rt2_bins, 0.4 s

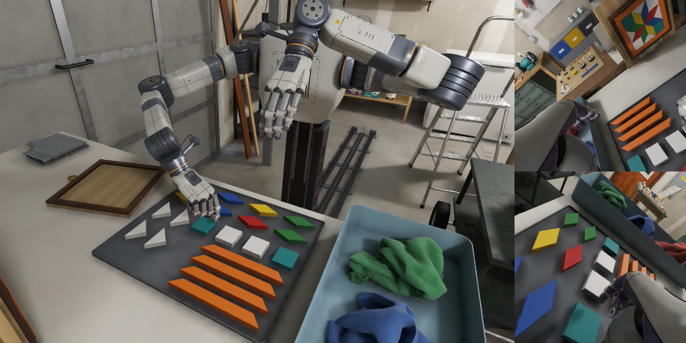R 561 -78 58, 0 1 -100, 6 100 1, 42, tips 15 8 125, 15 85 126, 6 44 75, -10 40 66, -22 39 60. L 525 112 359, 0 0 -100, -100 0 0, 96, tips 15 12 123, 21 -106 124, 4 -106 125, -13 -107 122, -28 -104 102. Base. Camera 1102 347 608, -77 -37 -52, -45 89 3

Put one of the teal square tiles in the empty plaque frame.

0 128 127 123 129 128 134 144 128 128 128 128 128 128 128 128 128 128 128 128 128 128 128 128 128 128 128 128 128 0 128 128 128 128 128 128 128 128 128 128 128 128 128 128 128 128 128 128
